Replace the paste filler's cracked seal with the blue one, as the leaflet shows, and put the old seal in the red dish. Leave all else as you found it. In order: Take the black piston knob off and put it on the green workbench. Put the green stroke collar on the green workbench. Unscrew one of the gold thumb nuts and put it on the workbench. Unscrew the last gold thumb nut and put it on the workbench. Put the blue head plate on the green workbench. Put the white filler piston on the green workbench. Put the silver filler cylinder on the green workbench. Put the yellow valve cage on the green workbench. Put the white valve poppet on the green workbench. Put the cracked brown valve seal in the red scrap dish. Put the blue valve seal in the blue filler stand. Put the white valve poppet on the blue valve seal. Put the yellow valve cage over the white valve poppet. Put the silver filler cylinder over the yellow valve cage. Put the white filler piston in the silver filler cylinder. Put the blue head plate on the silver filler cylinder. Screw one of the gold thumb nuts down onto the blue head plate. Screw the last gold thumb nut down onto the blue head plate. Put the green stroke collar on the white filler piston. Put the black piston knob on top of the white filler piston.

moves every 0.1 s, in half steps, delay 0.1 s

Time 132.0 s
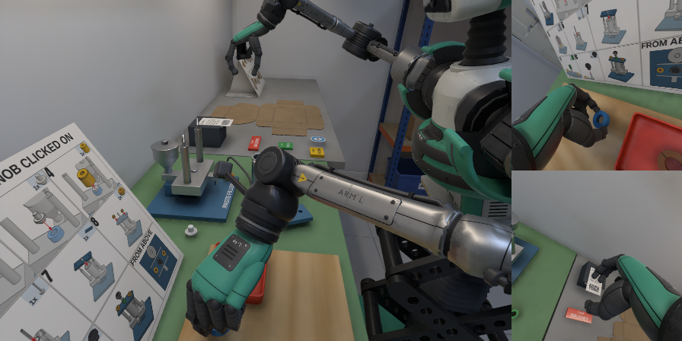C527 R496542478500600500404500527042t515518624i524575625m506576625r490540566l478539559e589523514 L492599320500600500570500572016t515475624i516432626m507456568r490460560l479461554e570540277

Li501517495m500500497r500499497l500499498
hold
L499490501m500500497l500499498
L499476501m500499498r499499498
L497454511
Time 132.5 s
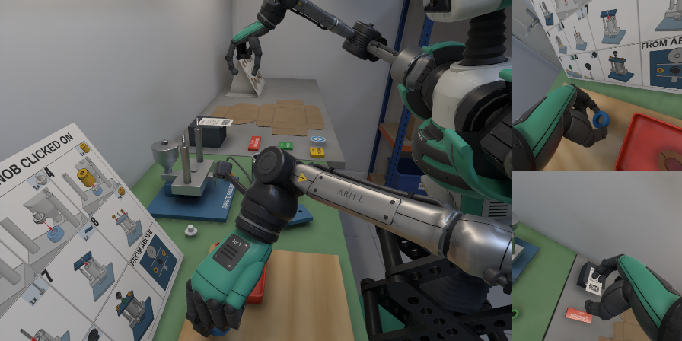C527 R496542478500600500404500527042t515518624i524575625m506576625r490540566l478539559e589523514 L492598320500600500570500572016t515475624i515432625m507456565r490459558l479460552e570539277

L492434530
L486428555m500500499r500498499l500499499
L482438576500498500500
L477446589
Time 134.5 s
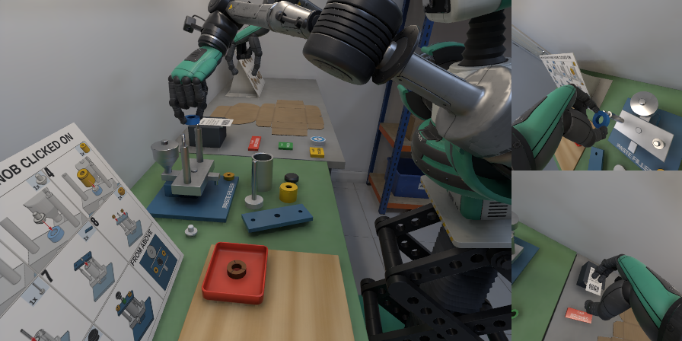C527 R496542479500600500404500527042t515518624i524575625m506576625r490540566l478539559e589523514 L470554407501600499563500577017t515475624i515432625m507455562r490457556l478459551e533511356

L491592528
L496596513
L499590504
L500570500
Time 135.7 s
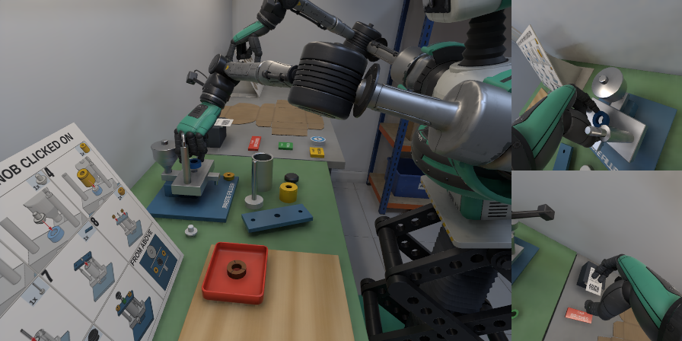C527 R496542479500600500404500527042t515518624i524575625m506576625r490540566l478539559e589523514 L468583415500600500563500578016t514475624i515432625m507455562r490457556l478459551e529526363

L500502500
L500506500500502503500
L500510500
L500512500
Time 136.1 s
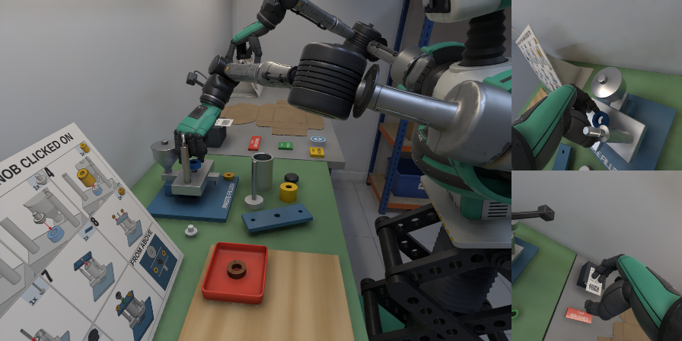C527 R496542479500600500404500527042t515518624i524575625m506576625r490540566l478539559e589523514 L468584415499600500564501577016t514475624i515432625m507455562r490457556l478459551e529527362

L499512499
L500512500
L500508500
hold
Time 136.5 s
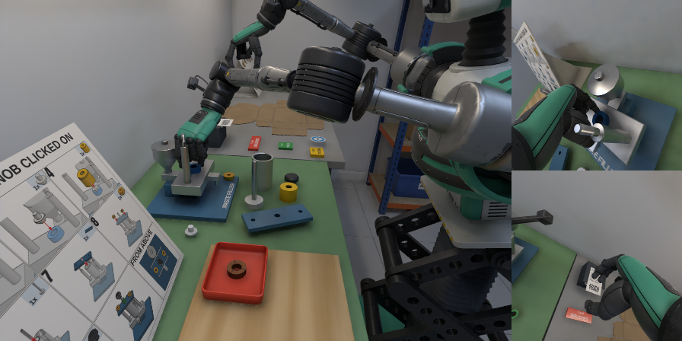C527 R496542479500600500404500527042t515518624i524575625m506576625r490540566l478539559e589523514 L467587415499600500563501577016t514475624i515432625m507455562r490457556l478459551e529528362

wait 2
L500500500t501491498i501509498
Lt501500500i500500501
Lt500501500i500499500
L500496500t500501500i500498500
L500484500t500502500i500498499
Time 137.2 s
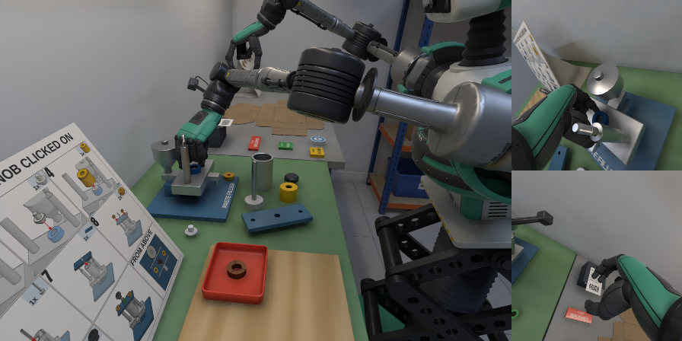C527 R496542479500600500404500527042t515518624i524575625m506576625r490540566l478539559e589523514 L467587415499600500563501577019t514477624i514430626m507455562r490457556l478459551e529528363

L500466500t500503500i500498500
L500440500t500506500i500494500m500501504r500501504l500500502
L501420499t501504500m500501506l500501503e510462504
L501406496m500499507r500502507l501502506e514452503
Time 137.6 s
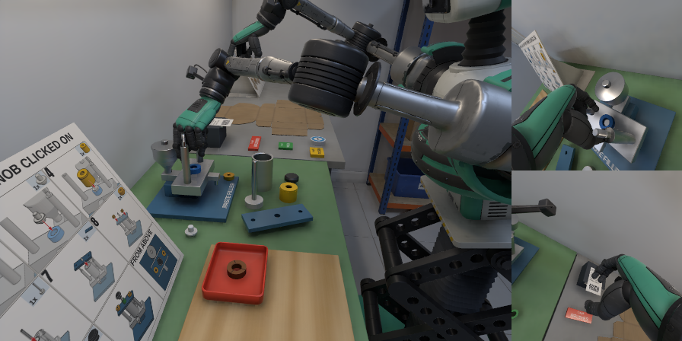C527 R496542479500600500404500527042t515518624i524575625m506576625r490540566l478539559e589523514 L467578415499600500563501577025t514481624i514426626m507456564r490458558l478459552e529525362

L503402492m500500506r500500504l500501504
L505418479m500500506r500499503
L503436466500504500500i501500500r500500502l500500502
L504466460500516500500
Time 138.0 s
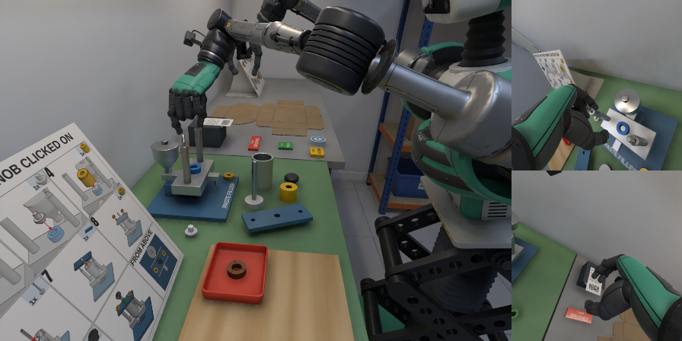C527 R496542479500600500404500527042t515518624i524575625m506576625r490540566l478539559e589523514 L468559412499600500564501577027t515482624i514423626m507456572r490458563l478460556e532516361

L504488460499528501500
L505504456499534501500r500501501l501500502
L507516449499536501500r500501501
L505530442499536501500r500501501e506502403
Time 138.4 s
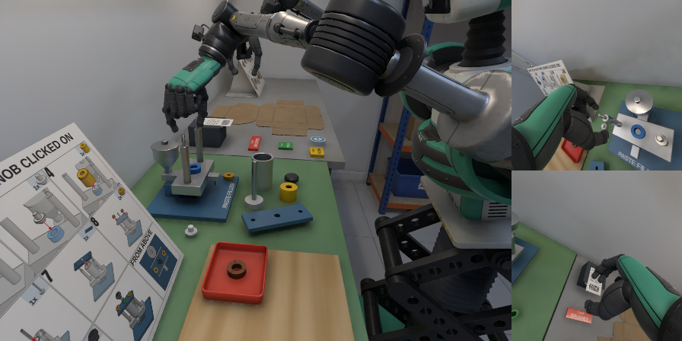C527 R496542479500600500404500527042t515518624i524575625m506576625r490540566l478539559e589523514 L469558401498600499580502559027t515482624i515424626m507456574r490459565l479461559e531513341

L507540438499536501500r500500501e510508404
L508548439499536501500r500500501e513518407
L508552445500536500500e516526413
L507556452500536500500e519528421
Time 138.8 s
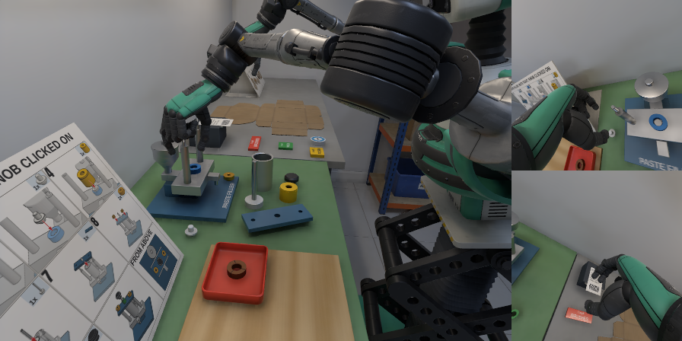C527 R496542478500600500404500527042t515518624i524575625m506576625r490540566l478539559e589523514 L470567390496600499592504539027t515482624i515424626m507456574r490460566l479460560e533514326

L505562456499534501500
L505574459499522501500
L505586465500510500500
L503590475500504500500e500532483
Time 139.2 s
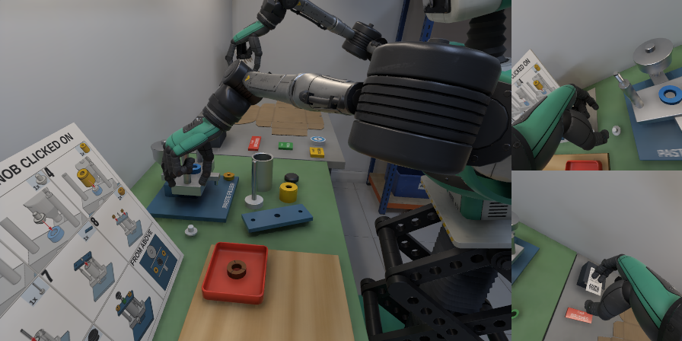C527 R497542478500600500404500527042t515518624i524575625m506576625r490540566l478539559e589523514 L471581381496600499598504519027t515482624i515424626m507456574r490460566l479460560e537521311

L502586484e496526496
L502566493500500500500
L500542497
L501520499
